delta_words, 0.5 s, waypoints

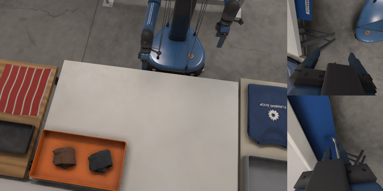R -14 1274 605, -9 75 -66, 11 67 74, 27. L 454 1143 743, -4 95 -30, 14 30 94, 94. Base. Camera 2039, -1 95 32, 100 1 0

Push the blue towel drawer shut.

R right 2 up 17 away 15 L right 0 B500500500
